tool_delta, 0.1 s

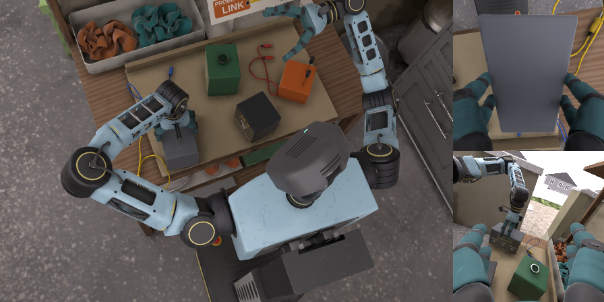R 212 1056 702, -90 10 -43, -44 -34 83, 112, tips 19 -66 131, 19 66 131, -19 66 131, -19 -66 131. L -65 1283 509, 1 100 0, -97 1 -23, 93, tips 19 53 131, 19 -56 132, -19 -55 132, -19 54 132. Base. Camera 2285, 6 94 33, 100 -7 0

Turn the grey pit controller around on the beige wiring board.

R500500501500500500500 L497522499499500495485t500461496i500561488m500559488r500442488 B500500500
